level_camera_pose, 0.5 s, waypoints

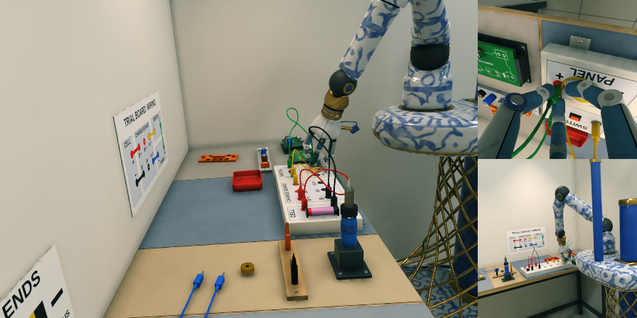R 207 368 1088, -26 92 29, -43 16 -89, 15, tips 0 -13 150, 17 10 146, -10 8 149. Base. Camera 1234, -3 31 95, 100 8 0
R552592522474592529457516411015t500500500i500500500m500500500 B500500500

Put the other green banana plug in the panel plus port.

R552592522479595523458513410000t500502499m502497499
